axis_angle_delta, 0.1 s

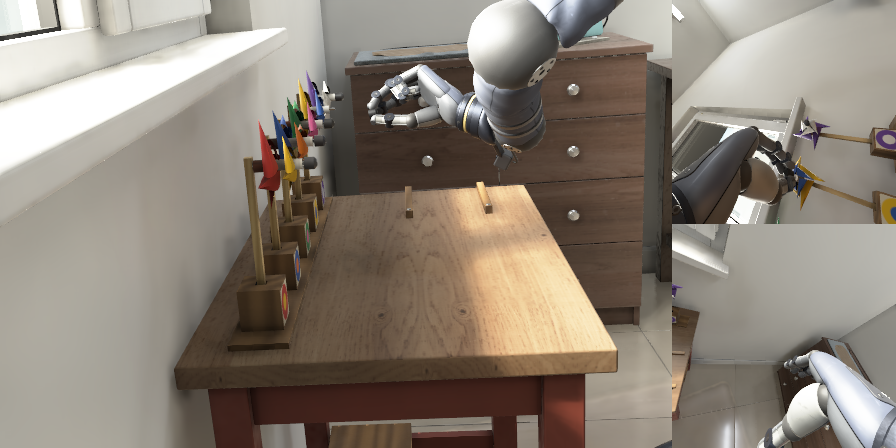R 545 -226 419, 0 0 -100, 100 0 0, 96, tips 15 -12 123, 21 106 124, 4 106 125, -13 107 122, -28 104 102. L 574 245 187, 79 58 -19, -54 52 -66, 6, tips 15 -34 125, 24 -55 126, 7 -56 125, -10 -42 59, -22 -40 54. Base. Camera -214 1243 393, 64 -71 -29, -76 -65 -8

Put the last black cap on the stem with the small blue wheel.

right position: 0.0 0.0 0.0; thumb: 0.0 0.0 0.0
left position: 2.1 1.8 0.9; rotation: 0.61 -0.79 0.00 8.1; gripper: 0.0; thumb: 0.2 -0.7 -0.2; index: -0.1 0.3 -0.1; middle: 0.0 0.4 -0.2; ring: 0.0 0.0 0.0; little: 0.0 0.0 0.0
base: 0.0 0.0 0.0
